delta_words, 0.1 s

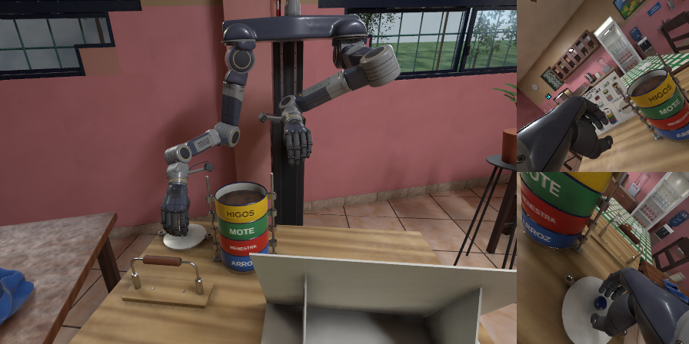R -258 490 749, 1 100 -1, 3 -1 -100, 40, tips 15 19 124, 21 74 125, 4 74 125, -12 75 122, -27 77 109. L 91 287 776, 0 87 -49, 2 49 87, 20, tips 15 -30 124, 21 -65 125, 5 -64 126, -12 -65 121, -28 -67 109. Base. Camera 529, -2 38 93, 100 4 0

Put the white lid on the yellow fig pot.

R right 0 close 10t500505500i500495500m500495500r500495500l500495500 L open 1t500501500i500500500m500501500r500500500l500501500 B500500500
